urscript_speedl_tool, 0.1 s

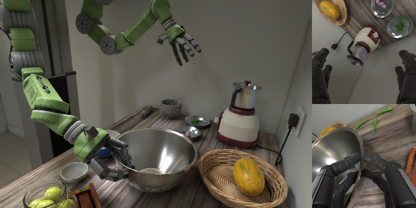R -65 338 408, 81 54 -22, -47 38 -79, 0, tips 18 -11 146, 18 1 143, -18 7 146, -18 -7 146. L 150 86 869, 56 79 -24, -17 39 90, 126, tips 18 74 147, 18 -74 147, -18 -74 147, -18 74 147. Camera 457, 1 34 94, 100 -4 0

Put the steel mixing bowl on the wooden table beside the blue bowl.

speedl(in_tool([0.079, -0.049, -0.080, 0.02, -0.02, 0.05]), a=5) # right
rq_move(255) # right
set_thumb([0.006, 0.010, -0.014]) # right
set_index([0.000, 0.014, 0.004]) # right
set_middle([0.000, 0.000, 0.000]) # right
set_ring([0.000, 0.000, 0.000]) # right
speedl(in_tool([0.001, -0.003, 0.001, 0.00, 0.00, 0.00]), a=5) # left
rq_move(0) # left
set_thumb([0.000, 0.000, 0.000]) # left
set_index([0.000, 0.000, 0.000]) # left
set_middle([0.000, 0.000, 0.000]) # left
set_ring([0.000, 0.000, 0.000]) # left
